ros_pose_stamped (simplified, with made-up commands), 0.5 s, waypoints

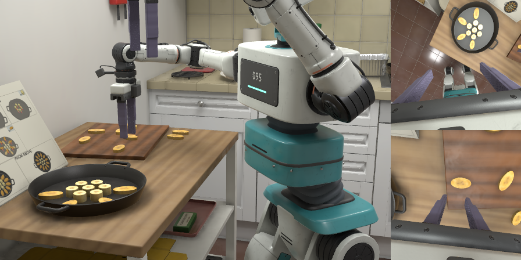R 373 -458 85, 0 0 -100, -65 -76 0, 49. L 440 -19 405, 0 0 -100, 0 -100 0, 128. Base. Camera 804 1228 556, -36 -90 -26, -93 37 -1
right_pose: {position: {x: 0.3734, y: -0.4575, z: 0.0848}, orientation: {x: -0.937, y: 0.349, z: 0.000, w: 0.002}}
right_gripper: {position: 0.0490}
left_pose: {position: {x: 0.4397, y: -0.0190, z: 0.4052}, orientation: {x: 1.000, y: 0.000, z: 0.000, w: 0.001}}
left_gripper: {position: 0.1280}
base: {forward: 0.0000, left: 0.0000, turn_left: 0.000}

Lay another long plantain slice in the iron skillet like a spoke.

right_pose: {position: {x: 0.3266, y: -0.6136, z: 0.0694}, orientation: {x: -0.891, y: 0.453, z: -0.004, w: 0.000}}
left_pose: {position: {x: 0.4400, y: -0.0186, z: 0.4050}, orientation: {x: 1.000, y: 0.000, z: 0.000, w: 0.000}}
